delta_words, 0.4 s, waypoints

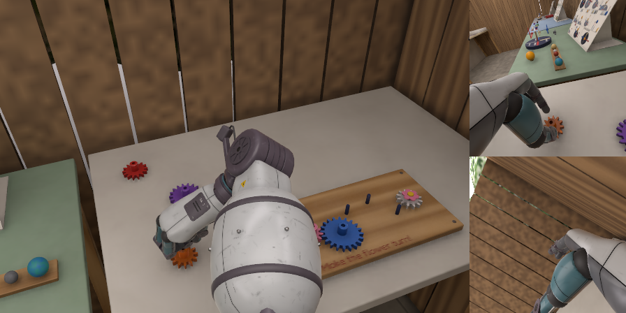R 468 318 706, -99 -10 13, 14 -6 99, 119, tips 21 -14 152, 30 130 154, 6 130 155. L -114 612 518, -16 95 26, 84 -1 54, 18, tips 21 -32 153, 23 -85 155, 8 -54 93. Camera 667, -2 62 79, 100 2 0

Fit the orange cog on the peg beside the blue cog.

R right 0t500500500i500500500m500500500 L left 1 down 10 away 2 tipaway 0 open 1t500499500i500502500m500500500
